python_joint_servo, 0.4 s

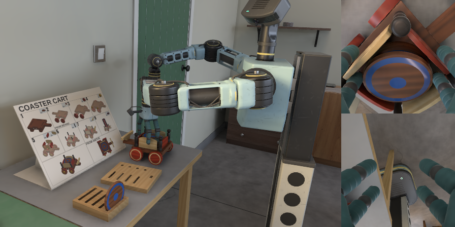R joints 110 36 -120 78 -70 77 -37, 561 -224 158, 1 -1 -100, -30 -95 0, 47, tips 19 -32 131, 19 32 131, -19 31 131, -19 -31 131. L joints 82 25 -90 91 -97 87 19, 479 61 94, 0 0 -100, 68 -73 0, 86, tips 19 51 132, 19 -51 131, -19 -52 131, -19 52 131. Torso joints 680. Base. Camera 91 1117 533, 26 -92 -28, -96 -28 5
right.servo_j([1.928, 0.620, -2.086, 1.360, -1.230, 1.342, -0.639])
right.gripper.move(0.047)
right.move_thumb(0.019, -0.032, 0.131)
right.move_index(0.019, 0.032, 0.131)
right.move_middle(-0.019, 0.031, 0.131)
right.move_ring(-0.019, -0.031, 0.131)
left.servo_j([1.437, 0.439, -1.563, 1.592, -1.696, 1.524, 0.331])
left.gripper.move(0.086)
left.move_thumb(0.019, 0.051, 0.132)
left.move_index(0.019, -0.051, 0.131)
left.move_middle(-0.019, -0.052, 0.131)
left.move_ring(-0.019, 0.052, 0.131)
torso.move(0.680)
base.move(0.000, 0.000, 0.000)

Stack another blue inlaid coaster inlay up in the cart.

left.gripper.move(0.094)
left.move_thumb(0.019, 0.055, 0.132)
left.move_index(0.019, -0.055, 0.131)
left.move_middle(-0.019, -0.052, 0.132)
left.move_ring(-0.019, 0.053, 0.132)
